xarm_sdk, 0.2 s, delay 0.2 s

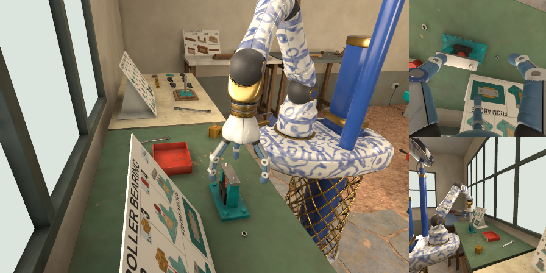R 418 313 148, 0 1 -100, 28 96 1, 122, tips 0 -69 147, 60 34 147, -60 34 147. Base. Camera 624 802 508, -21 -86 -46, -97 22 2
arm.set_servo_cartesian([417.9, 313.3, 148.0, 179.2, -0.4, 163.8])
arm.set_gripper_position(729)
arm.move_thumb(0.0, -69.3, 146.6)
arm.move_index(59.5, 34.3, 147.0)
arm.move_middle(-59.5, 34.5, 146.6)
base.move(0.0, 0.0, 0.0)

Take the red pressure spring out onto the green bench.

arm.set_servo_cartesian([418.7, 269.7, 137.3, 179.4, -0.7, 178.7])
arm.set_gripper_position(731)
arm.move_thumb(0.0, -69.1, 146.6)
arm.move_index(59.7, 34.3, 147.0)
arm.move_middle(-59.8, 34.7, 146.6)
base.move(0.1, 0.1, 0.0)
